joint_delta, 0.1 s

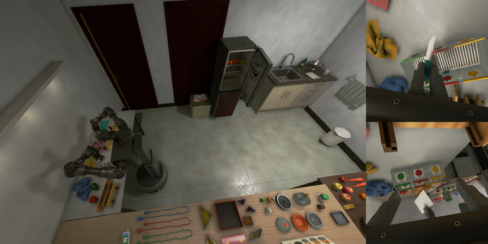R joints 96 61 -113 94 -56 53 26, 443 -321 196, -28 75 -60, -95 -30 7, 100. L joints 115 -4 -105 118 -63 2 -88, 404 -38 237, 18 -13 -98, -85 48 -21, 10. Torso joints 769. Base. Camera -473 749 1702, -11 -60 -79, -98 21 -3

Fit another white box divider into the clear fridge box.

R529555482513489455403500 L487521504519507495537490 B500500500
